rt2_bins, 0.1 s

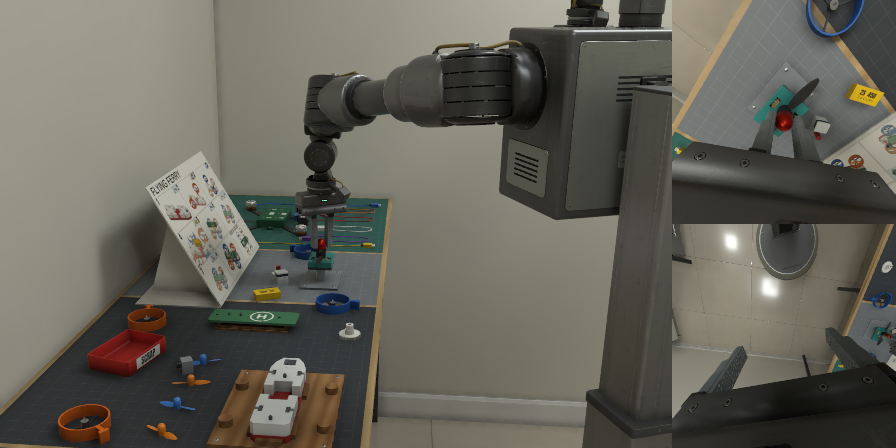R 369 -115 475, 0 0 -100, 0 100 0, 110. L 647 349 100, 0 0 -100, -14 99 0, 24. Camera -937 757 619, 92 -26 -28, -27 -96 0

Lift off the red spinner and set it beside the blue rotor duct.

0 128 128 128 128 128 128 0 123 130 133 128 128 121 228
